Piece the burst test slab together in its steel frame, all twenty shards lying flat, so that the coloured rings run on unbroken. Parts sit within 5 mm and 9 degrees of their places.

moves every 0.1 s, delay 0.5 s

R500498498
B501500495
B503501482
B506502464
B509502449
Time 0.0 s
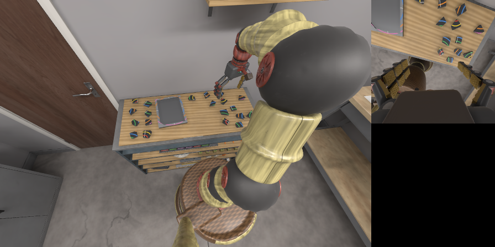C559 R561639384500600499590501544132e543532288

B511502438
R500499500 B512502433
B511502435
B510502443
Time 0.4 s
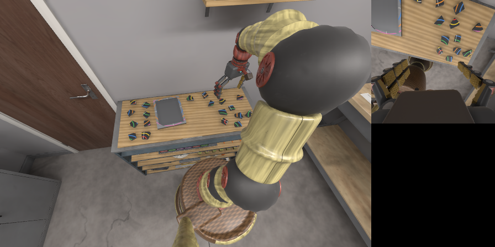C559 R561639384500600499590501544132e543532289

B508502455
B505501471
hold
hold
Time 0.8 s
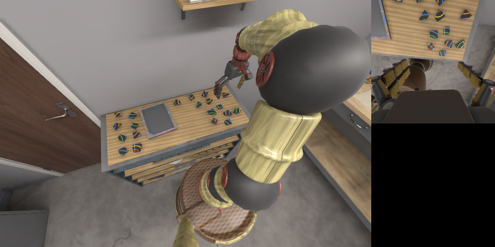C559 R561640384500600499590501544132e544532288

hold
hold
hold
hold
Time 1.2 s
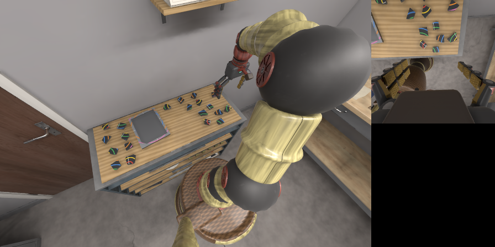C559 R561639384499600499590501544132e544532288

hold
hold
R495502504
R488508512
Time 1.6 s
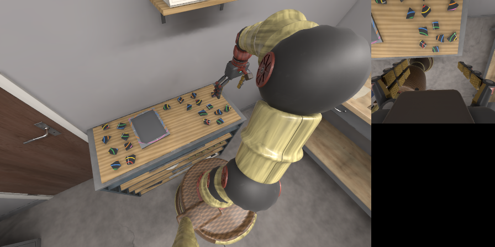C559 R561639384500600499590501544132e544532289

R480516523500502500500
R473521531500504500500
R468525537501506500500
R465526540501508500500
R464527540501508500500
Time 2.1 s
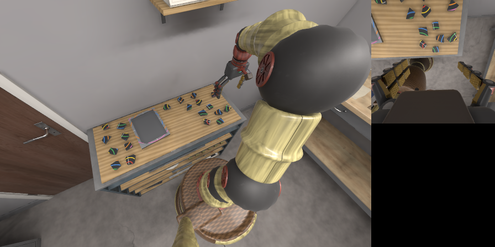C559 R560640386500600499590501544132e543533292

R464527540502508501500
R465527540502508501500
R465527540502509501500
R465527540502508501500
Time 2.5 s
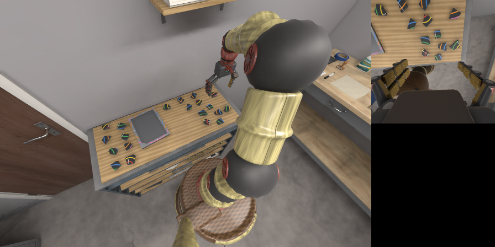C559 R549650400500600498593500537132e542538308

R466526539502507500500
R470522534502505500500
R475518527501503501500
R483511518
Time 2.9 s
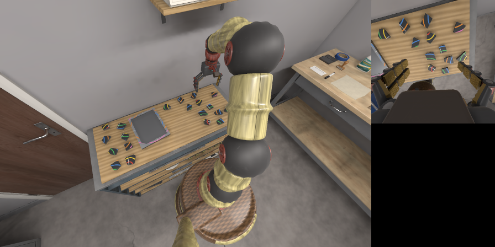C559 R532664419500600499597500524132e537547326

R490506511502501501500
R496501505
R499499500501500500500
hold
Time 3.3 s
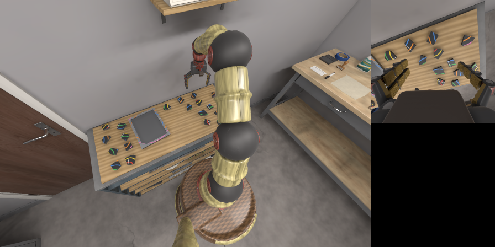C559 R521674432501600499599499516132e531558339

hold
hold
hold
R500497498
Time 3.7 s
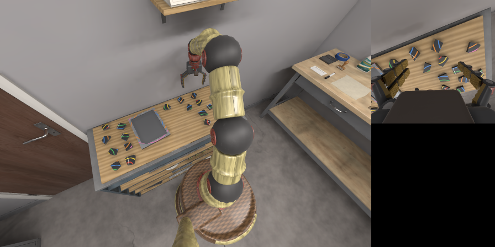C559 R517677437500600500599500515132e530561342

R500496498
hold
hold
hold
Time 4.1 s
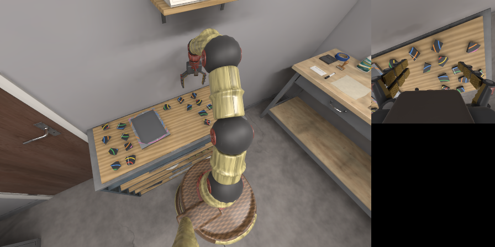C559 R517677437500600500599500515132e530561342

R492499494
R483500488
R470501479
R461502473
R453504468
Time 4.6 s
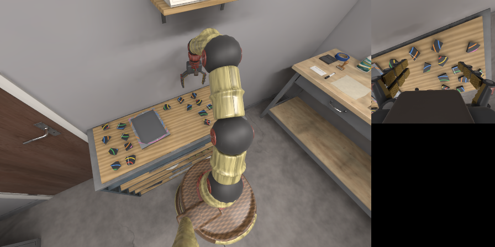C559 R517677437500600500599500515132e530561342

R449504467
R448504467
R449505466
R449505466
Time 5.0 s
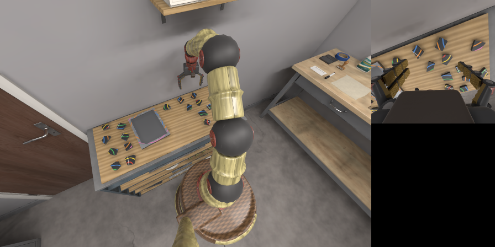C559 R508678431500600500599500515132e525558338

R449504467
R449505466
R449505467
R450504467
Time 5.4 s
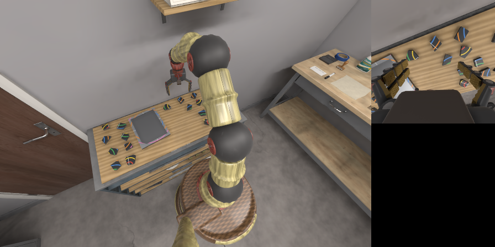C559 R485681416501600500599499515132e516556331

R452504468499500502500
R459504472
R467503478
R478501485
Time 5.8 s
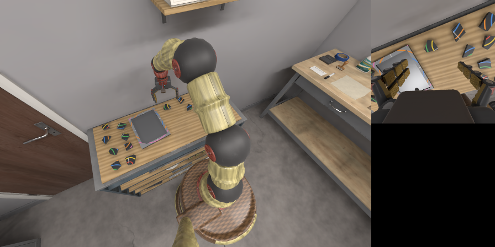C559 R463683403501600500599498515132e507555326

R487499491
R495498496
hold
hold
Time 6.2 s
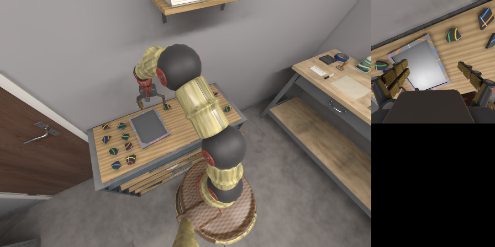C559 R445685391501600500599499515132e499556322

hold
hold
hold
R503499500
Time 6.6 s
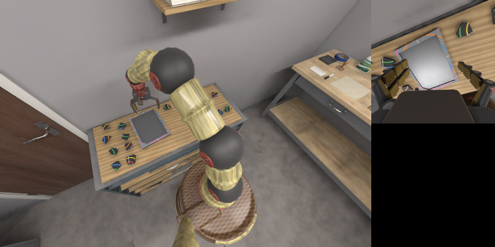C559 R441686389500600500599500515132e497557321

hold
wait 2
R494498493
R485498484
R473498473
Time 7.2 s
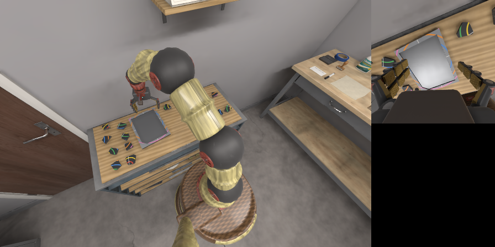C559 R441686389500600500599500515132e497557321

R463498464
R456498457
R454498455
R453498455
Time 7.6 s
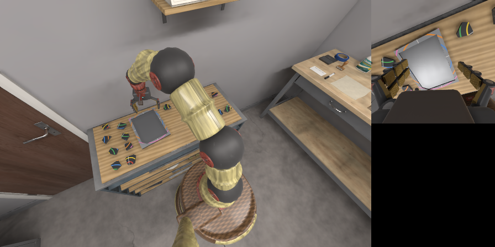C559 R438686386500600500599500515132e496557320

R453498455
R454498455499499501500
R455498456
R460498461
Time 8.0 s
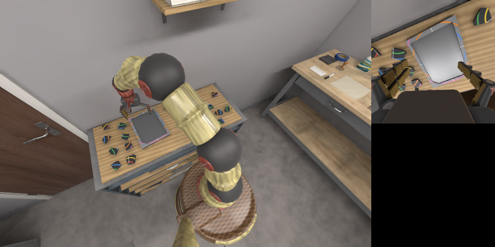C559 R421686370501600500599499515132e488557313

R467498467
R477498477
R487498486
R495498494
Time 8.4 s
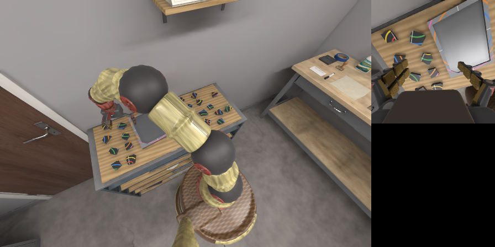C559 R401686351501600500599499516132e478560306

hold
hold
hold
R504498491500499500460
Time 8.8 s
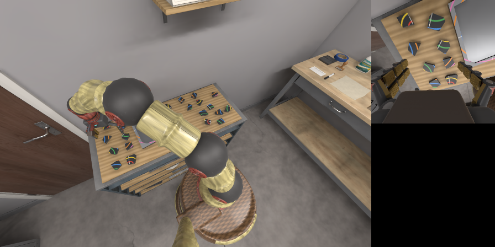C559 R390686341501600500599499516132e473563302

R507498481500497500460
R510498467500491500460
R513498456500485500500
R516500447500479500460
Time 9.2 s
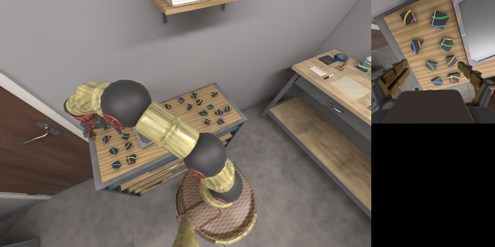C559 R389686341500600500599500516132e472563302

R516503445500475500460
R515515449500474500460
R512528458499476500460
R509536473499482499460
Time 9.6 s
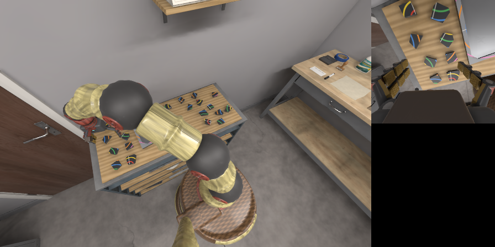C559 R393686328500600500596500528124e475558295

R505534486499488499500
R502525495499494500500
R502515498
R502505499500500501500
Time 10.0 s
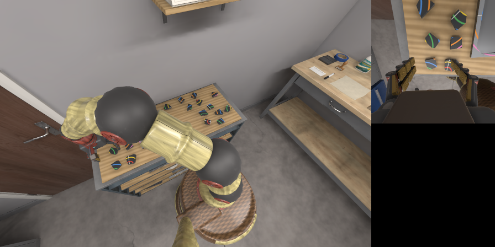C559 R397690310500600501582500557093e477556287

hold
hold
hold
R501503500
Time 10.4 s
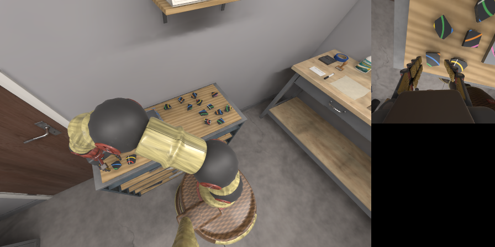C559 R399704304501600499572500569058e473561286

R502507499
R502508499
R501506499501500500482
R502503500
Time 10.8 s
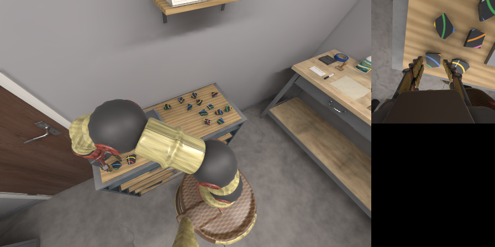C559 R399705304500600500572500569058e472561286

R502501499
hold
hold
hold
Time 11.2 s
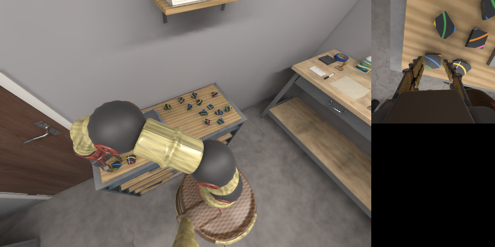C559 R399708304501600500573500569058e471563286

hold
hold
R502489500500500500494
R503479503
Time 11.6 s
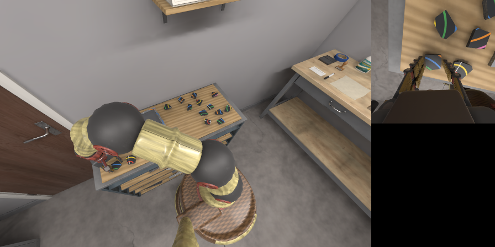C559 R399709304501600500573499569047e471563286

R509473519
R518476538
R523485553499502500500
R526493559500503500500
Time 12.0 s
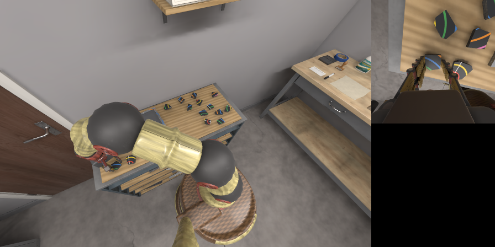C559 R400708304501600500573499569045e471563286

R527498560501503500500
R527498560501503500500
R527498560501503500500
R528498561501503499500
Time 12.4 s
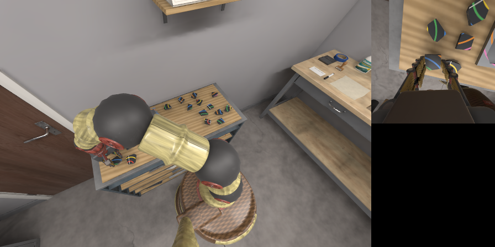C559 R404699315500600500573500569045e478558293

R528499561501503499500
R527499561501503500500
R527498561501503500500
R527498561502503499500
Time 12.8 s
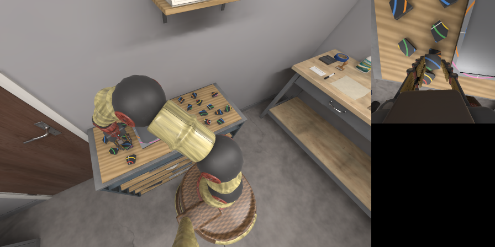C559 R414699340500600499576501565045e483558304

R527498560502503499500
R527499558501503500500
R524500552
R520502543501501500500
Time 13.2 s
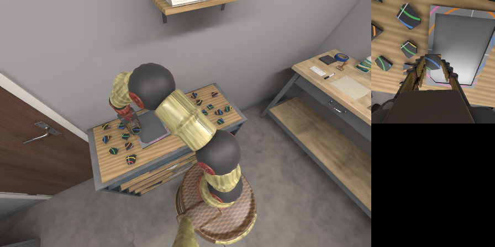C559 R425699365500600498579501562045e488561316

R513505529
R507505516
R504503505
hold
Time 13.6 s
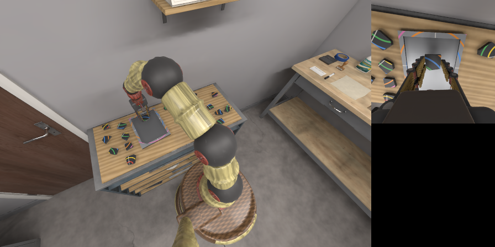C559 R437699392500600498581501559045e491566328

R501498499
hold
hold
hold
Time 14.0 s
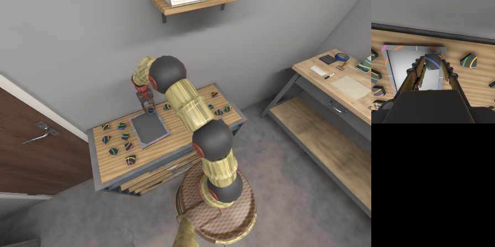C559 R441702401500600499581500558045e492569333

hold
hold
hold
R501500499500501500500
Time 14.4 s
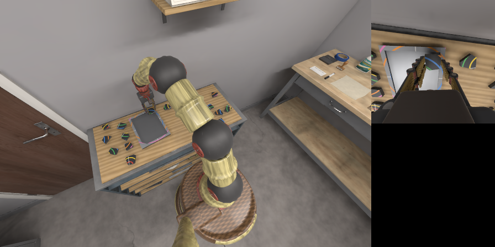C559 R441702401500600500581500558045e492569333

R500503499
R500506499
R501507499
R502507499
R502506499
R502503499
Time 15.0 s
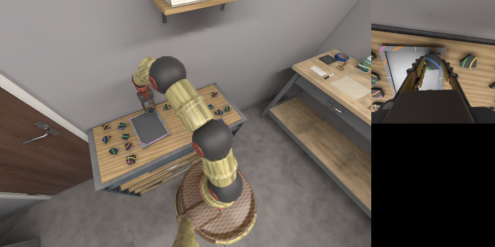C559 R440703401500600499582500557045e492570333

R501501500500500500510
R501499500500500500506
hold
hold
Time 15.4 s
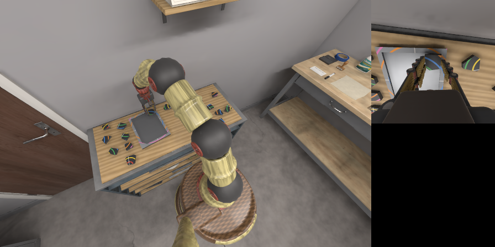C559 R440707400500600499582500557045e491572334

hold
hold
hold
hold
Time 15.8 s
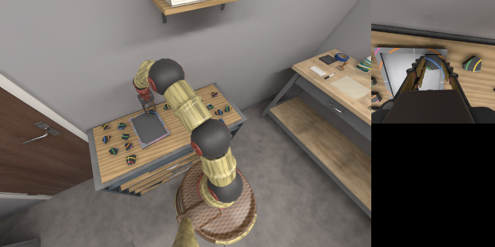C559 R440707401500600499582500557051e491572334

hold
R501489499
R505481500500501500500
R522480502501503500500
R543488505500506500500
R557494508500514500500
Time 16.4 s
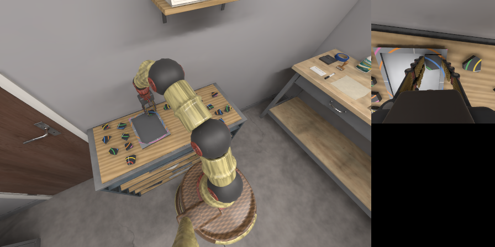C559 R440707401500600499582500557051e491572334

R563497509500521500500
R564499509500527500500
R563498508500530500500
R563499508500531499500
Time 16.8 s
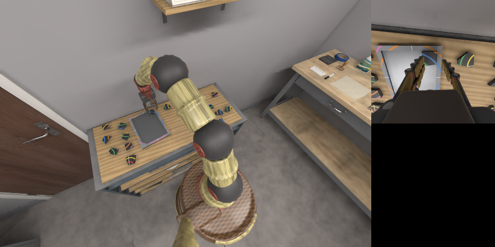C559 R449701402500600500584500554051e497567333

R563498508500531499500
R563499509500532499500
R564499509500532500500
R564499508500531500500
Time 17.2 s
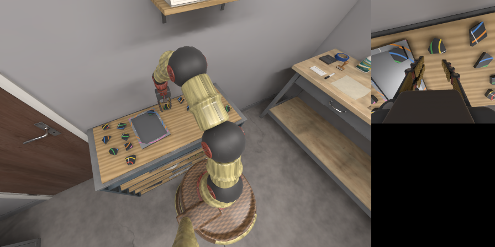C559 R478701406500600500599500514051e509562333

R564498508500531499500
R563498508500531499500
R562499508500531499500
R562499508500528499500
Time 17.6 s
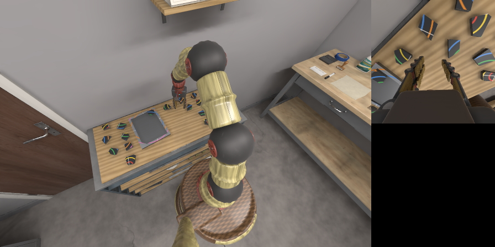C559 R504701410499600500595501469051e522560335

R560499508500523499500
R552501507500516499500
R542503505500509499500
R527506503
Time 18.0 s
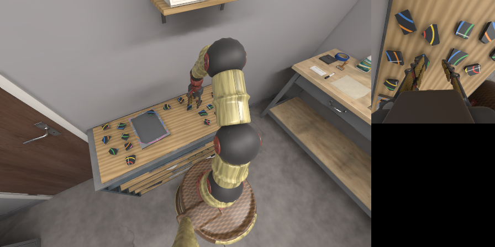C559 R526701413499600499575500434051e534559336

R513506502
R504504500
hold
hold
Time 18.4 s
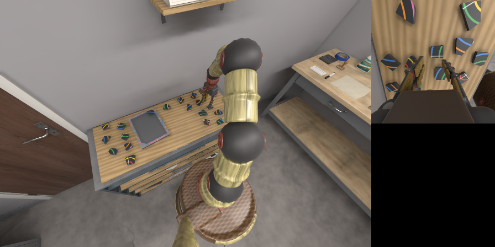C559 R548702416499600499556500417051e544561339

hold
hold
hold
R498498498
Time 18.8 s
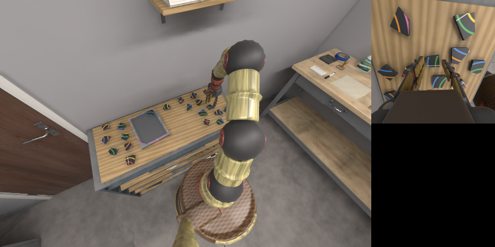C559 R552705417500600499556500417051e546563340

R497498498
hold
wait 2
R500503499
R500508499
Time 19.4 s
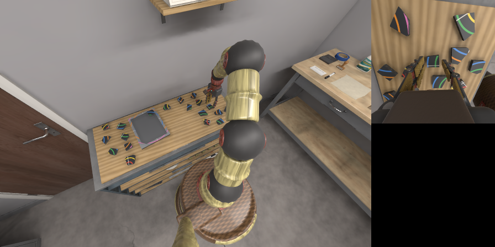C559 R552705416500600499556499417051e546563340

R500509498
R499506499501500500484
R499502499
R499500498
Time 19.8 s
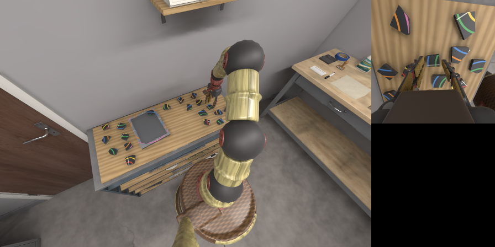C559 R552706417500600499556499417051e546563341

R500499499
hold
hold
hold
